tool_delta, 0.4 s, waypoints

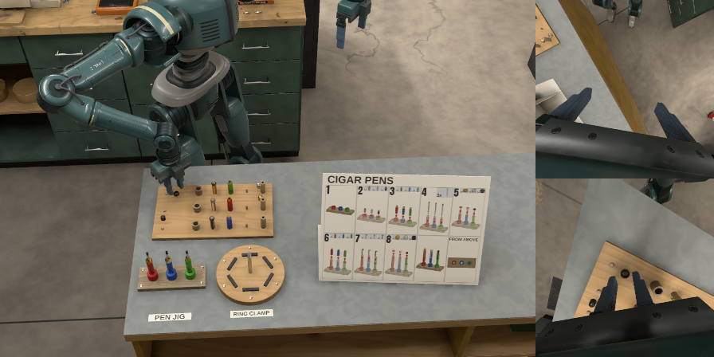R -293 1395 1248, 0 100 0, 75 0 66, 27. L 225 1066 1539, 0 100 0, 58 0 81, 110. Base. Camera 1441, -1 74 68, 100 1 0

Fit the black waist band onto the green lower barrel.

R501501520 L500500500 B500500500
